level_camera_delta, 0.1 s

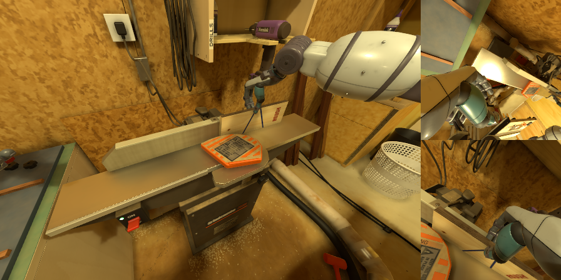R 192 300 588, 6 100 3, -44 0 90, 16, tips 21 35 154, 30 72 154, 6 71 155. L -455 186 209, 100 0 0, 0 -100 -1, 50, tips 22 -23 153, 30 -93 155, 5 -93 154. Base. Head 0 40. Camera 1258, 0 64 77, 100 0 0

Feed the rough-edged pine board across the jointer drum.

R500500500500500500484t504534488i499480492m500491495 L500500500500500500499t500500500i500500500m500500500 B500500500 E500500
